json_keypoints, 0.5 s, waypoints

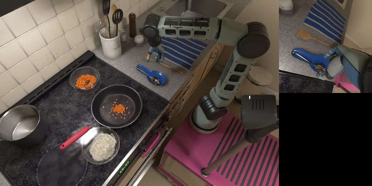R 649 32 138, 7 43 -90, -29 -86 -43, 49, tips 12 8 104, 17 70 105, 4 70 105, -11 71 102, -23 72 92. Camera 256 647 857, 35 -45 -82, -79 -61 0
{"arm": {"points": [640.5, -19.1, 245.7, 658.5, 61.8, 152.3, 638.5, 2.6, 122.8], "thumb": [12.5, 8.5, 104.4], "index": [17.4, 70.1, 105.4], "middle": [3.7, 70.3, 105.4], "ring": [-10.7, 70.7, 102.3], "little": [-22.8, 72.5, 91.8]}}

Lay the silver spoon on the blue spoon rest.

{"arm": {"points": [633.9, -19.9, 265.8, 651.3, 61.1, 172.3, 631.4, 1.8, 142.8], "thumb": [12.6, 8.2, 104.4], "index": [17.3, 70.2, 105.3], "middle": [3.7, 70.1, 105.4], "ring": [-10.7, 71.0, 102.2]}}
